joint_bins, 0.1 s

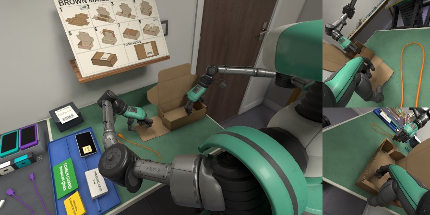R joints 79 42 -80 90 98 -66 -46, 505 -100 877, -1 -13 -99, 5 99 -13, 66, tips 15 6 125, 23 87 126, 6 87 125, -10 40 66, -21 39 59. L joints 69 40 -57 62 108 -96 -94, 524 219 881, -5 -10 -99, 38 92 -11, 30, tips 16 -15 110, 16 -76 108, 6 -44 75, -10 -40 66, -21 -39 60. Torso joints 250. Base. Camera -32 432 1502, 66 -39 -64, -52 -86 -2

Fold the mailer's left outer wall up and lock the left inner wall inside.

127 127 128 127 127 129 127 176 128 128 128 128 128 128 128 128 128 128 128 128 128 128 128 128 127 126 126 128 129 126 69 128 130 128 128 129 127 128 128 128 128 128 128 128 128 128 128 128 128 128
